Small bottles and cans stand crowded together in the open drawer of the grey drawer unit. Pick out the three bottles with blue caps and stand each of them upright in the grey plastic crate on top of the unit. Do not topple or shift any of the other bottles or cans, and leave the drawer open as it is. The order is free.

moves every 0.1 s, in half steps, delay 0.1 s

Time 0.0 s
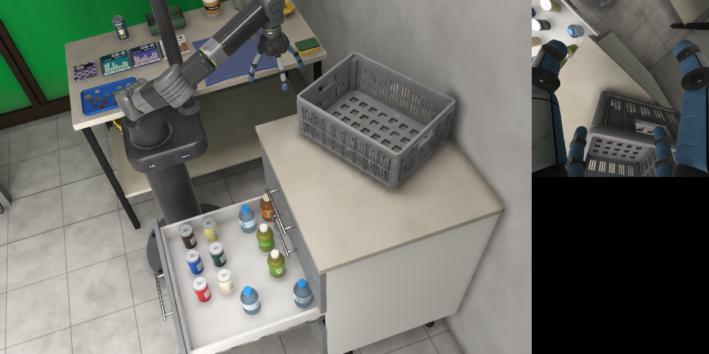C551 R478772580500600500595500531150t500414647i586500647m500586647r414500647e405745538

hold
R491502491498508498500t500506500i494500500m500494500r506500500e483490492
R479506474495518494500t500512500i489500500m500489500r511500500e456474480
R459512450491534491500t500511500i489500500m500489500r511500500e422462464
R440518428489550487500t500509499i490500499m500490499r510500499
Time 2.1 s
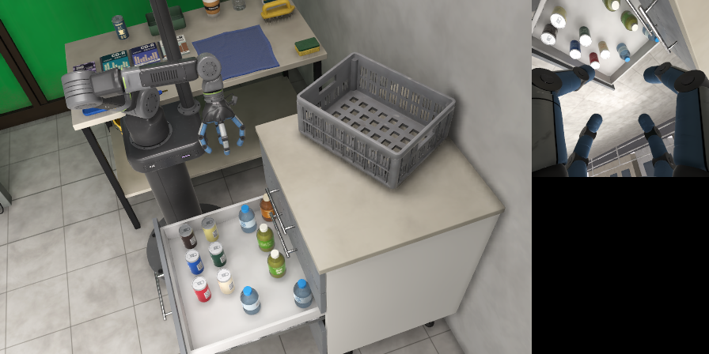C551 R434795515506590457517456412084t500449647i549500647m500549647r451500647e340733527

R498578418501574470500
R506582421503574468500
R510584421504574465500
R514586422504574465500
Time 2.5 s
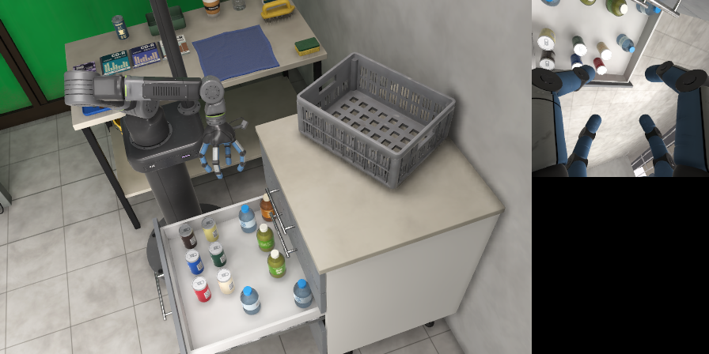C551 R434807503503590456475458413085t500449647i550500647m500550647r450500647e342733527

R514586422504572465500
R516588424504572465500e533528466
R514588424506572465500
R516588424506574465500
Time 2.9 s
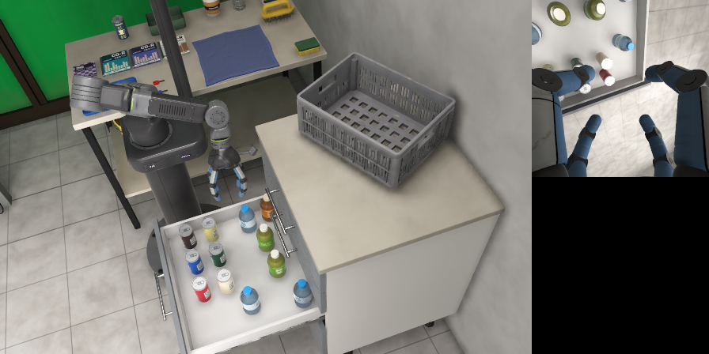C551 R436821491503590457437468429085t500449647i550500647m500550647r450500647e347737522

R514588424504574465500
R515588426503574468500
R513590430501574468500e534552458
R513592432499572468500
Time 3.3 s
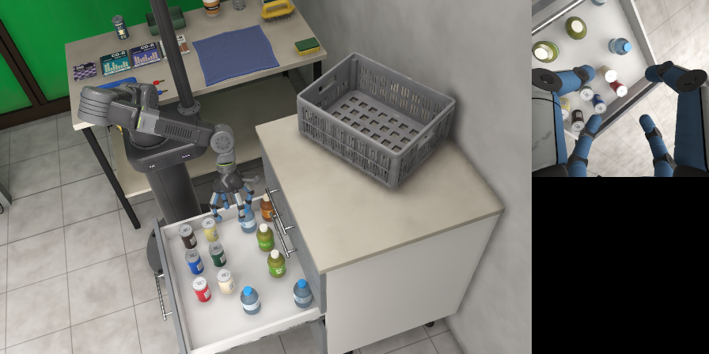C551 R438834479502591459410484460085t500449647i550500647m500550647r450500647e353743516

R512596436497574466500
R512598442495574466500
R511598447493574469500
R511600451493574469500
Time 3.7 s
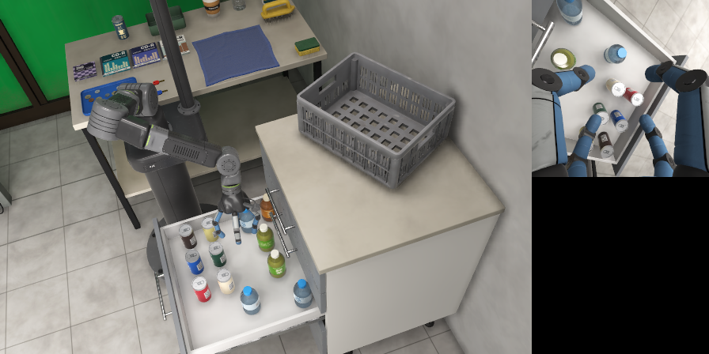C551 R440849470501590456400500498085t500449647i550500647m500550647r450500647e359752510

R511600451491574471500e545570469
R511602453491574471500
R511602453491574471500
R509602453491576471500
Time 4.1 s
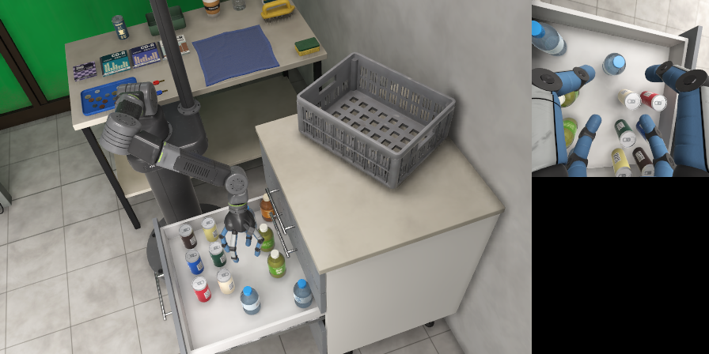C551 R442864462497588453408516536085t500449647i550500647m500550647r450500647e366763506

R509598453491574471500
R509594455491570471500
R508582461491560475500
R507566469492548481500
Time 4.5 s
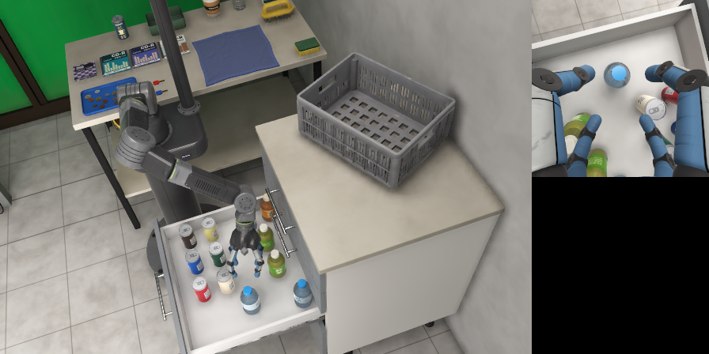C551 R443879455492587452431530566085t500449647i550500647m500550647r450500647e373775503

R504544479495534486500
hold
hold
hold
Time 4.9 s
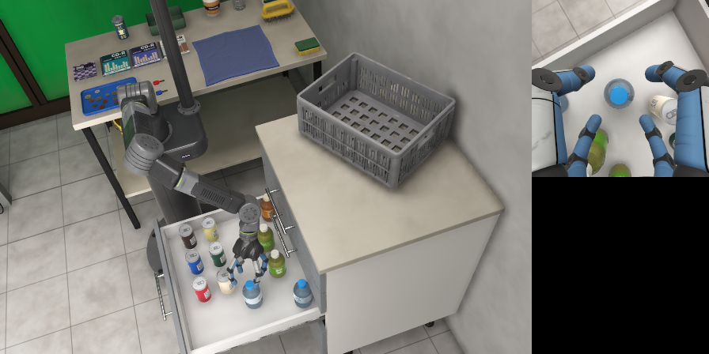C551 R443884453489587451444535575085t500449647i550500647m500550647r450500647e376780503

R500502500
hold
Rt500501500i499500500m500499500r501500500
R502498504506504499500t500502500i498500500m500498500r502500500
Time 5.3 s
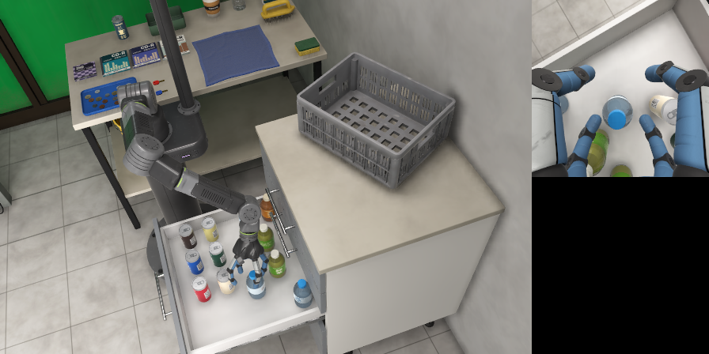C551 R443885452489587451444535575084t500449647i550500647m500550647r450500647e376781503

R505496510514510497500t500507499i490500499m500490499r510500499
R507494513523518494500t500503500i498500500m500498500r502500500
R508494515529522493500t500506499i491500499m500491499r509500499
R508494517535526490500t500499500i503500500m500503500r497500500e487528493
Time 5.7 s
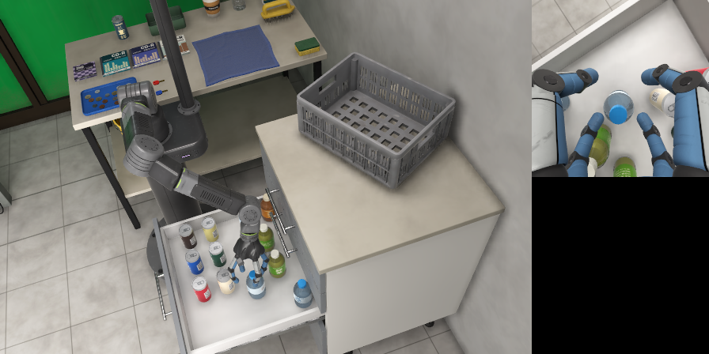C551 R444884454488591460450529582074t500454646i544500646m500544646r456500646e375782503

R506496517537528488500t500498500
R506496516533526487500
R505496514529524487500
R505496510521518490500
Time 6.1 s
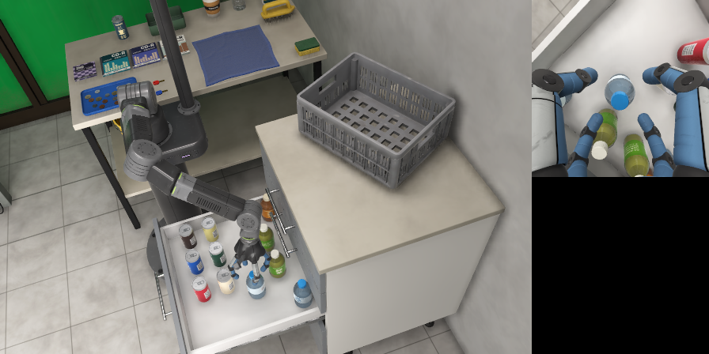C551 R445884457490597478464517592078t500453646i547500646m500547646r453500646e373786502

hold
hold
hold
hold
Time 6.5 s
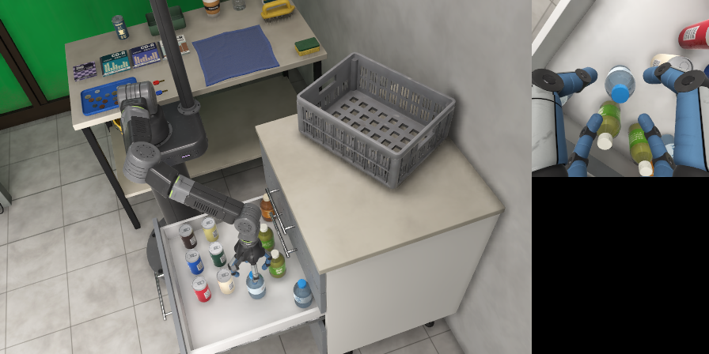C551 R446884458492598485469512594078t500453646i547500646m500547646r453500646e373787501

R500502500
R500516502
R502532504
R503550506
R503562506
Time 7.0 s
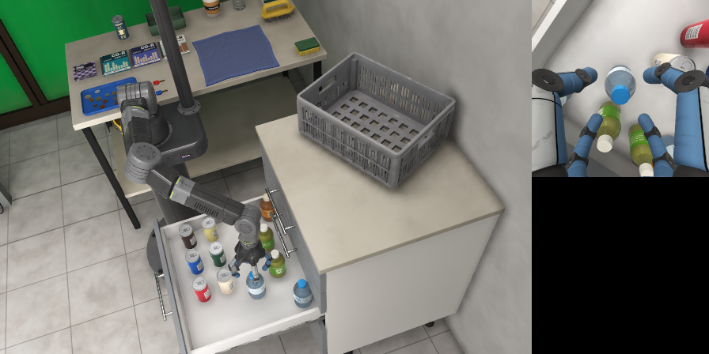C551 R446887459492598485469512594078t500453646i547500646m500547646r453500646e374789501

R501568506
R503570506
R503570508
R503570506t500503500i498500500m500498500r502500500
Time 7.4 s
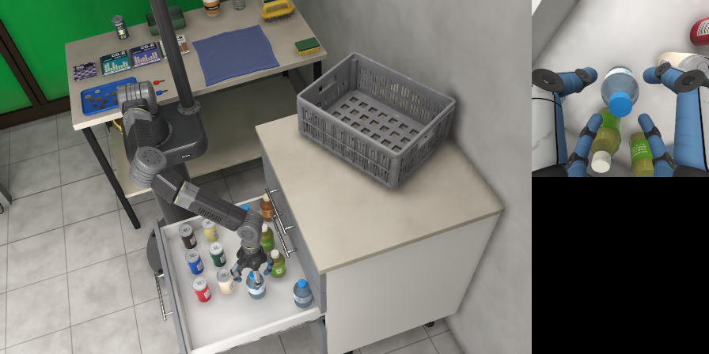C551 R446898460492598485469512594078t500453646i547500646m500547646r453500646e376795502

R502562504t500505500i495500500m500495500r505500500
R502552504
R500534504t500505500i495500500m500495500r505500500
Rt500505500i495500500m500495500r505500500
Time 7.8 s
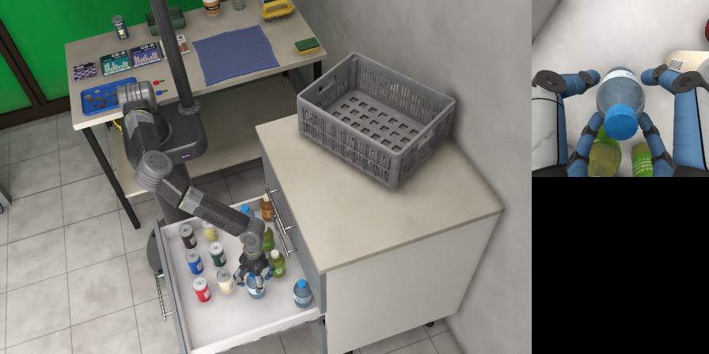C551 R446906460492598485469512594069t500458646i543500646m500543646r457500646e379800503

Rt500505500
Rt500505500i496500500m500496500r504500500
Rt500499500i496500500m500496500r499500500
Rt500499500i496500500m500499500r499500500
Rt500505499i495500499m500495499r505500499
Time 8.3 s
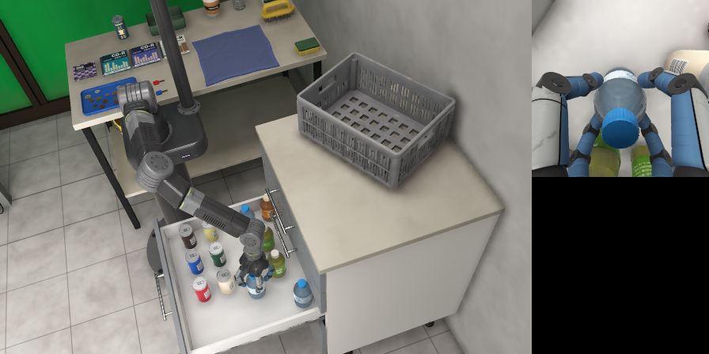C551 R446907461492598484469512594060t500462647i537500646m500538646r461500646e378801503

Rt500513496i485500495m500484495r517500495
Rt500520493i475500490m500474490r527500490
Rt500521493i472500489m500472489r529500490
R502496500r528500490
R502478498t500519493
R502454496
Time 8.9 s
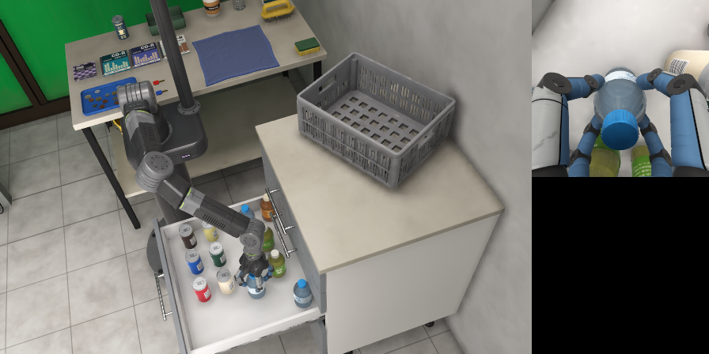C551 R446907461492598485469512594056t500464646i536500646m500537646r462501646e378801503

R500426496
R498406498
R498388502500500498500
R499376506e463430492
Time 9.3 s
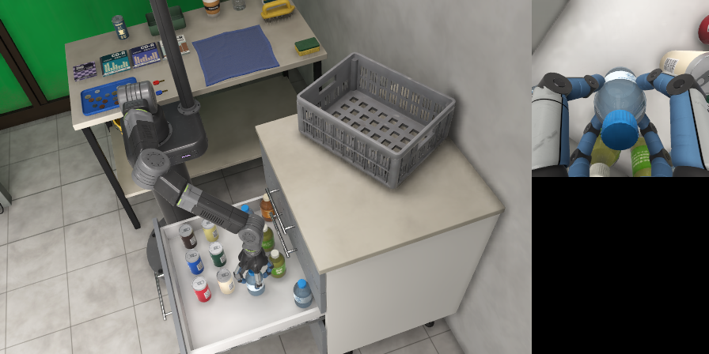C551 R446897460492598484469512594056t500464646i536500646m500537646r462501646e375793502

R499364510502500498500e461426496
R502360516502496498500
R506354519500492496500
R509350527498486496500
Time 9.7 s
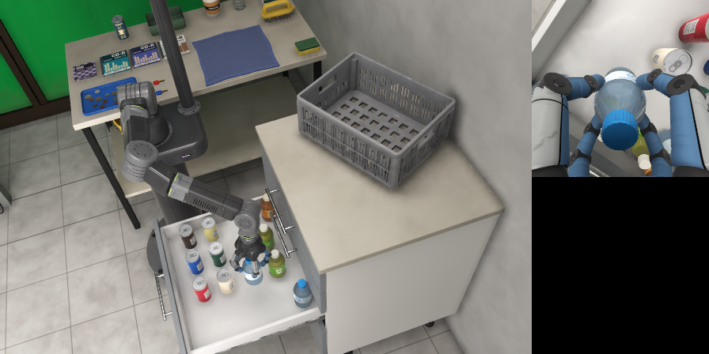C551 R447876462494599484468513594056t500464646i536500646m500537646r462501646e369781501

R513348531496480496500
R516348537496476496500
R518350538494472499500e474424521
R518350540494470499500
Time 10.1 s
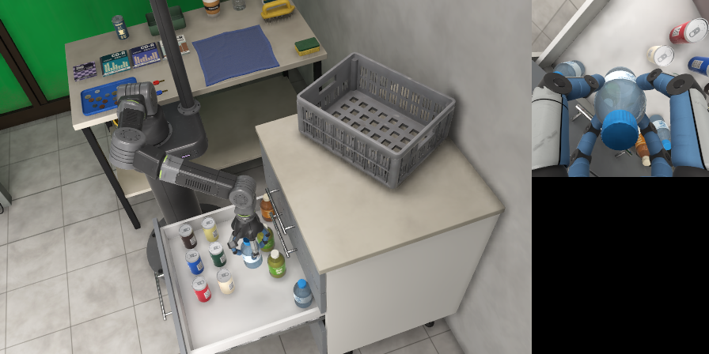C551 R449853466498598482459516590056t500464646i536500646m500537646r462501646e365767504

R518350540494470499500
R518350540494470497500
R520350540494468497500
R520350540494468497500
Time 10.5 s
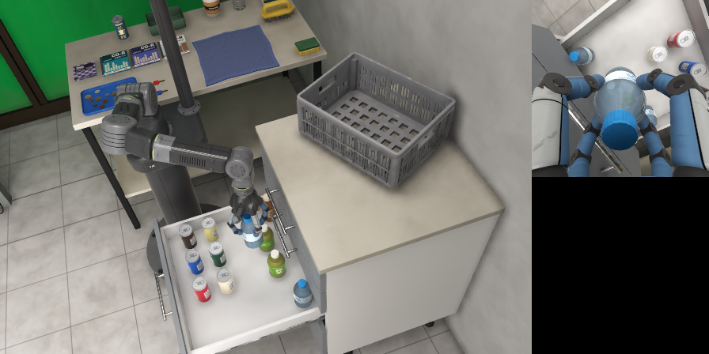C551 R452830472502598478446519582056t500464646i536500646m500537646r462501646e362756508

R520350540494468497500e489446529
R518350540494470497500e493452529
R520350540494470497500
R520350540494470497500
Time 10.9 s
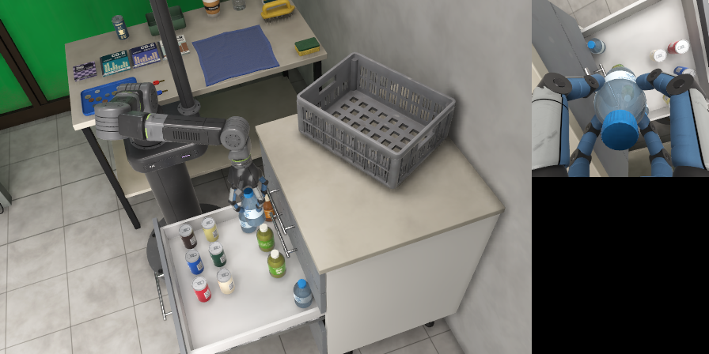C551 R455808478508597476433523571056t500464646i536500646m500537646r462501646e360748513

R520350540494470497500
R520350542494468497500
R520350542492468497500
R523352544492468497500e523466532
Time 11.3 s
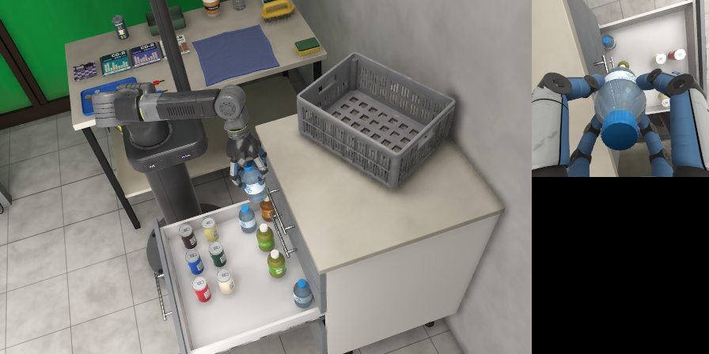C551 R458785484514596474423527558056t500464646i536500646m500537646r462501646e362741518

R529356551492468497500i474501490m501473489r528500489
R536362559492468497500
R552376573490466497500
R563392584490466497500
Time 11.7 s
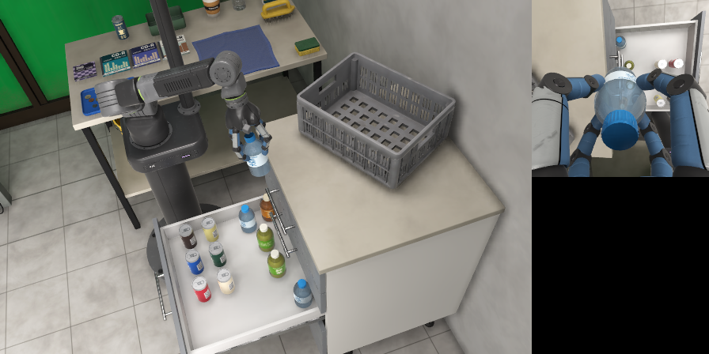C551 R463763492520594473415530543056t500464646i536501646m500537646r463501646e368736523

R578416596488468497500
R587438606488470497500
R596462611488472497500
R600482614488474497500
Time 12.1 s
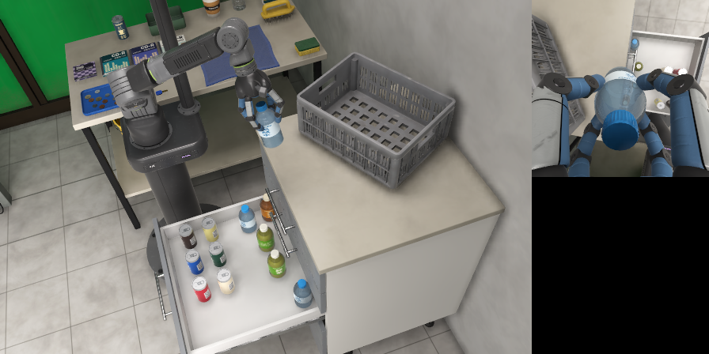C551 R475750506526592471409533525056t500464646i536501646m500537646r463501646e379733531

R602496614488476497500
R604504616488478497500
R604508614485478495500
R604510616488478497500
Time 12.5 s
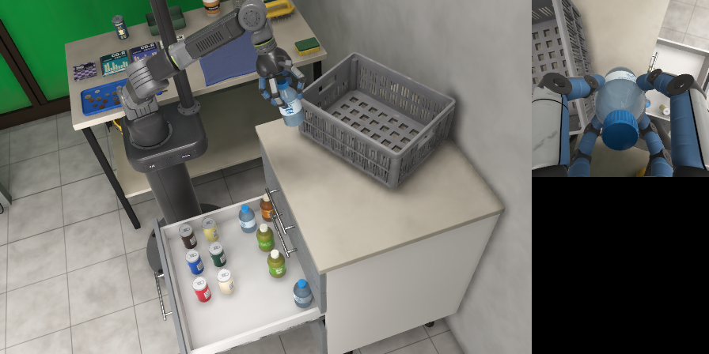C551 R491749524530590469407535511056t500464646i536501646m500537646r463501646e392734539

R604510614488478497500
R604512614488478497500
R600512608488480497500
R591510601488482497500
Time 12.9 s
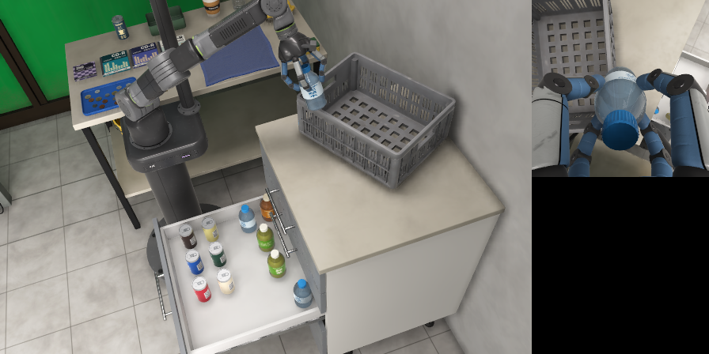C551 R507751541535587467407537498056t500464646i536501646m500537646r463501646e406738551

R573508583490486497500
R553504563494488497500
R532502537
R516500518498496498500
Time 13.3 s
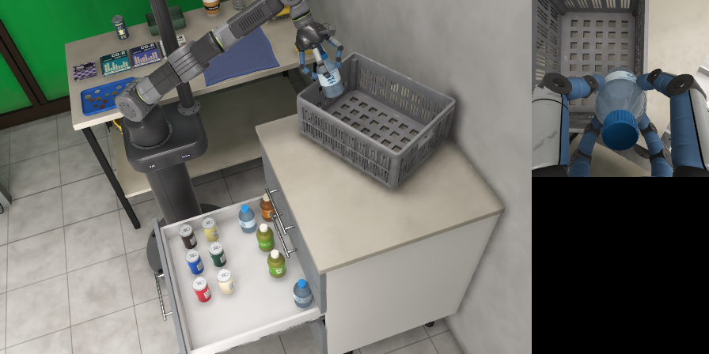C551 R519752553539585465408537489056t500464646i536501646m500537646r463501646e415742562

hold
hold
hold
R504516502500502500500
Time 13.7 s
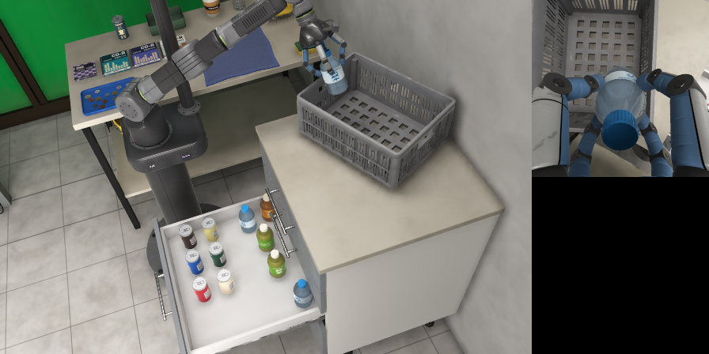C551 R520752555540585465408538488056t500464646i536501646m500537646r463501646e416742563

R510538503502504502500
R517568506502506504500
R521590508505508506500
R521604508507506507500
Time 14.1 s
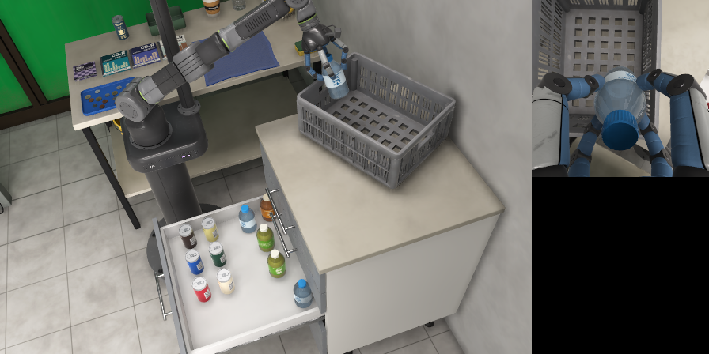C551 R522760555537586465407537491056t500464646i536501646m500537646r463501646e417744561

R521610504509506511500
R514608497516502518500
R505606489523498524500
R498600484527494529500
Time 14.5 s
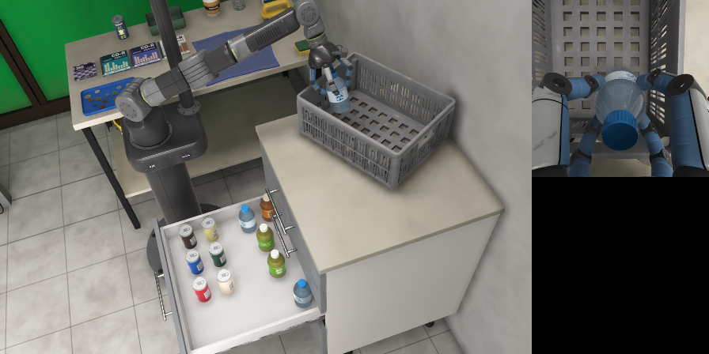C551 R525778555530591471405529495056t500464646i536501646m500537646r463501646e421751559

R494594481529492531500
R492584485525492528500
R493574487518494520500
R495560492
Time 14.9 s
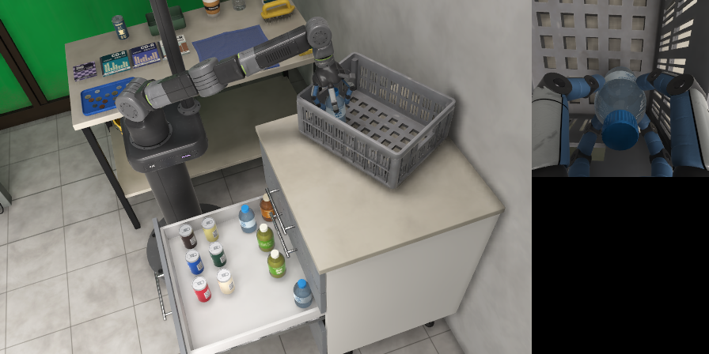C551 R523792553516597485401516494056t500464646i536501646m500537646r463501646e426759561

R498548496
R498530498
hold
hold
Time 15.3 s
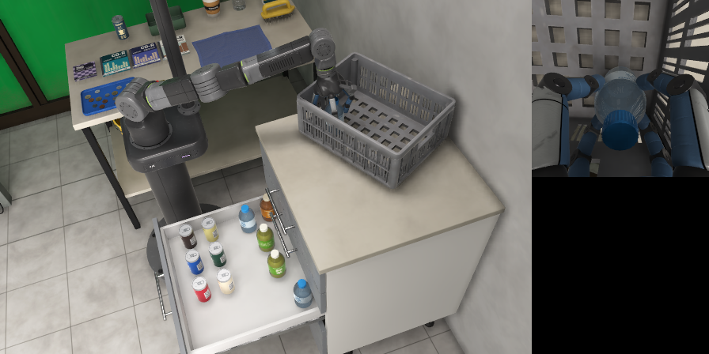C551 R523798553514598486401514494056t500464646i536501646m500537646r463501646e426761557

hold
R500500500
hold
R500500500t500514495i480501493m501479493r522501492
R500500500t500505498i493500498m500493498r508500498
Rt500499500i501500500m500501500r499500500
Rt500499500i501500500m500501500
Rt500498500i501500500m500501500r498500500
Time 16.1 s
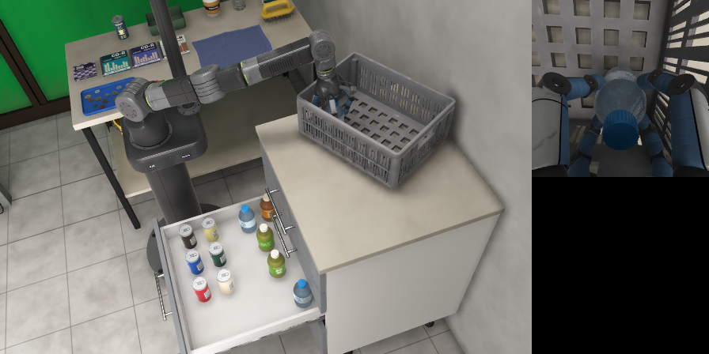C551 R523798553514598486401514494061t500462646i538501646m500539646r461501646e426761557

Rt500498500i502500500m500501500r498500500
Rt500494500i505500500m500505500r494500500
Rt500489500i511500500m500510500r491499500
Rt500491500
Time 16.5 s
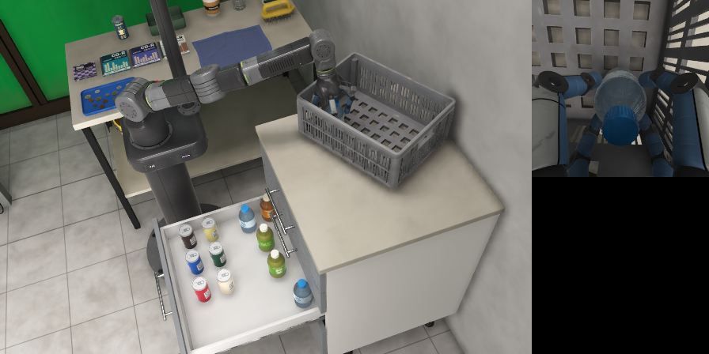C551 R523798553514598486401514494071t500456646i543501646m500543646r456501646e426761557

hold
hold
hold
R500498500i500499501
R500482502498500498500
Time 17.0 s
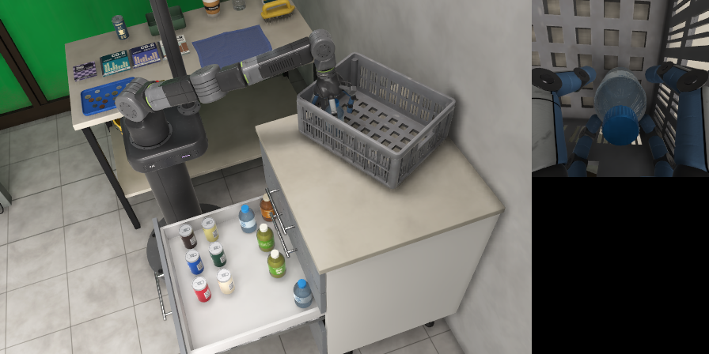C551 R523798553514598486401514494082t500451646i550500646m500549646r451500646e426761557

R502462504496500496500
R503442508493500493500
R503426510491500489500
R503410514486498485500
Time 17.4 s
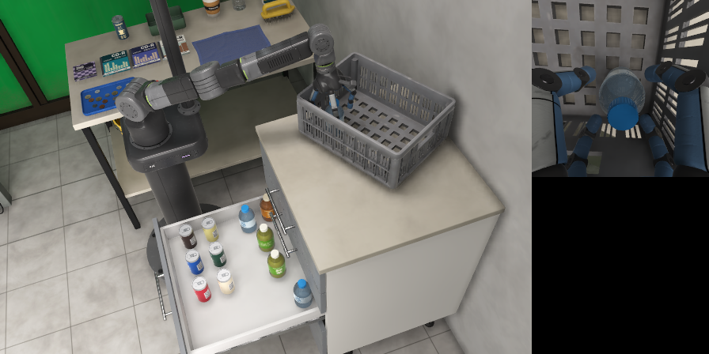C551 R523791554517597484402516493082t500451646i550500647m500549646r451500646e426759560

R504398518484498482500
R504390522482498478500
R502390522480498478500
R502406522482498480500
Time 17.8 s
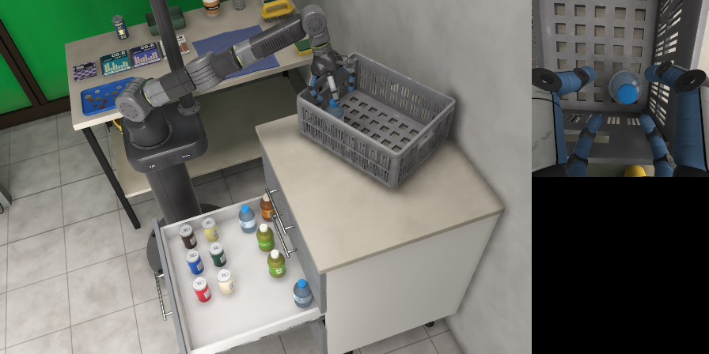C551 R524775556528593475404526490082t500451646i549500647m500549646r451500646e423752563

R502426516486498485500
R501454510491498491500
hold
hold
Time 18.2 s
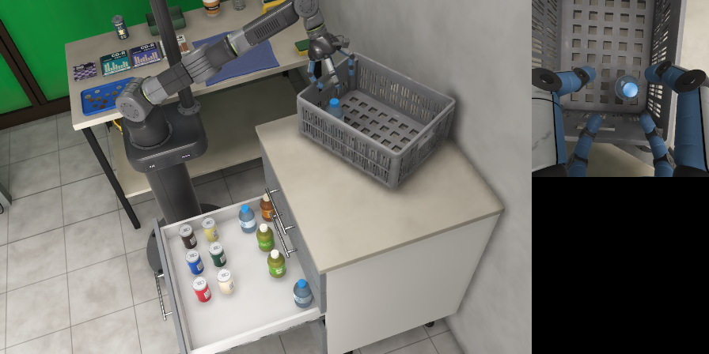C551 R525765558534589470406531488083t500451646i549500647m500549646r451500646e421748566

hold
R500500500
hold
R498500496i501500500m500501501r499500501
R486500485502498502500
R469502469502494504500t500499500
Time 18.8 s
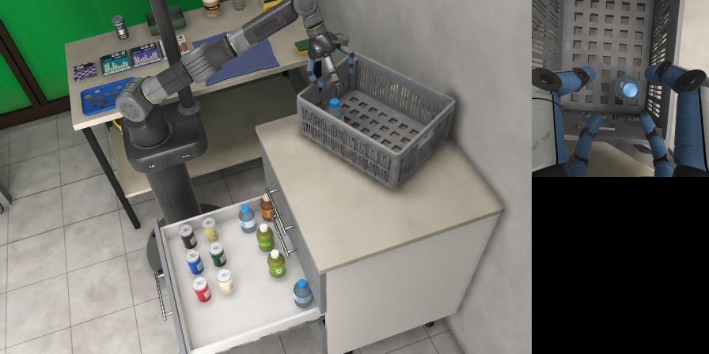C551 R524765558534589470406531487083t500451646i550500647m500550647r450500647e421748565

R444502445503490508500e448476401
R420502428505484512500
R402502412505482514500
R393502402508480515500
